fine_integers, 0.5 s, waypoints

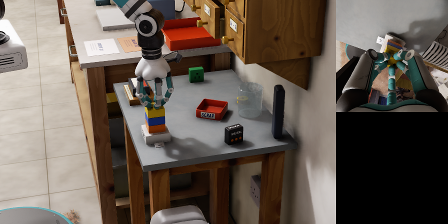R 483 -367 126, 1 0 -100, -65 -76 0, 24, tips 0 -20 146, 19 -6 146, 12 16 146, -12 17 146, -19 -6 146. Base. Camera -78 -1810 872, 35 82 -45, 92 -40 -3
48347,-36707,12571,29447,-10938,135,2429,0,-1974,14592,1892,-603,14599,1165,1643,14587,-1219,1654,14574,-1915,-619,14575,0,0,0

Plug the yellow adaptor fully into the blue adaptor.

48121,-36540,10620,29364,-11222,96,1043,0,-1555,14405,1175,-428,14250,802,1034,14297,-867,1114,14318,-1337,-461,14316,38,-19,-1
